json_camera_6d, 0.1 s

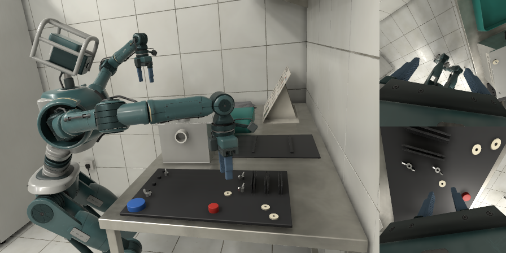R 109 135 868, 10 96 27, 19 25 -95, 41. L -233 -248 1547, 10 96 27, 59 16 -79, 110. Base. Camera 464, -10 -96 -27
{"right": {"position": [0.109, 0.135, 0.868], "rotation": [0.976, -0.147, 0.159, 0.193, 0.252, -0.948], "gripper": 0.041}, "left": {"position": [-0.233, -0.248, 1.547], "rotation": [0.800, -0.241, 0.550, 0.591, 0.159, -0.791], "gripper": 0.110}, "base": [0.000, 0.000, 0.000]}

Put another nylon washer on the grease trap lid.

{"right": {"position": [0.111, 0.156, 0.874], "rotation": [0.982, -0.139, 0.126, 0.159, 0.257, -0.953], "gripper": 0.041}, "left": {"position": [-0.233, -0.248, 1.547], "rotation": [0.800, -0.241, 0.550, 0.591, 0.159, -0.790], "gripper": 0.110}, "base": [0.000, 0.000, 0.000]}
